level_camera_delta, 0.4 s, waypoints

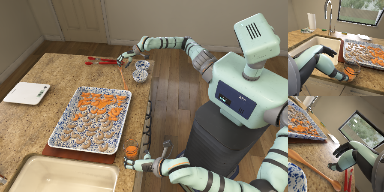R -139 712 950, -38 91 -15, -88 -41 -22, 29, tips 13 19 104, 18 60 105, 4 60 105. L -36 693 339, -29 62 73, 93 0 37, 73, tips 13 4 104, 18 -83 105, 3 -82 105. Camera 1720, -1 72 69, 100 1 0

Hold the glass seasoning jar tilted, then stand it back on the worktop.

R501507506505499501499t500500500i500500499m500500500 L500500500500500500501t500500500i500500500m500500500
